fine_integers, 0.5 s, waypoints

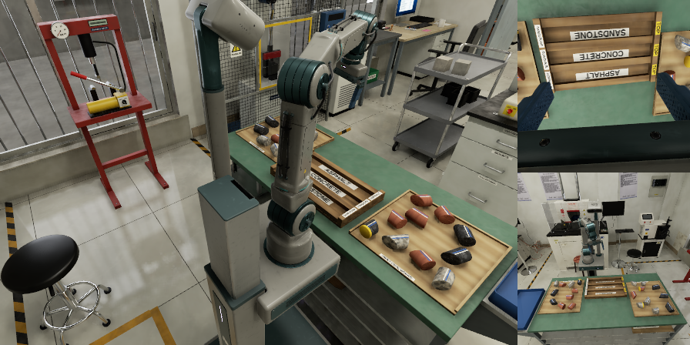R 392 162 474, -5 16 -99, -5 99 16, 110. Base. Camera -386 -467 886, 46 65 -60, 81 -59 -1
39194,16227,47399,814,-30846,-2502,11000,0,0,0

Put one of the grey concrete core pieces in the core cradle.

38122,-2068,47266,857,-30861,-1009,11000,0,-1,-1
